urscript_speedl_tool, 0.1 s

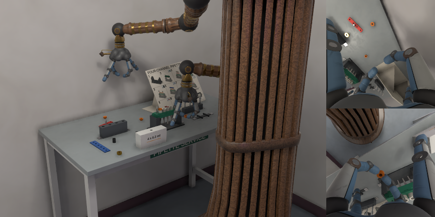R 118 814 2025, -1 100 0, -79 -1 62, 16, tips 0 -18 162, 126 0 173, 0 18 162, -124 0 174. L -260 659 2316, 0 100 0, -80 0 60, 32, tips 0 25 163, 144 0 159, 0 -26 163, -146 0 158. Base. Camera 909, 0 35 94, 100 1 0

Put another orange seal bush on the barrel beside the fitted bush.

speedl(in_tool([0.018, 0.206, -0.073, 0.02, -0.03, 0.33]), a=5) # right
rq_move(254) # right
set_thumb([0.000, 0.000, 0.000]) # right
set_index([0.000, 0.000, 0.000]) # right
set_middle([0.000, 0.000, 0.000]) # right
set_ring([0.000, 0.000, 0.000]) # right
speedl(in_tool([0.000, 0.000, 0.000, 0.00, 0.00, 0.00]), a=5) # left
rq_move(214) # left
set_thumb([0.000, 0.000, 0.000]) # left
set_index([0.000, 0.000, 0.000]) # left
set_middle([0.000, 0.000, 0.000]) # left
set_ring([0.000, 0.000, 0.000]) # left
set_base([0.000, 0.000, 0.00])
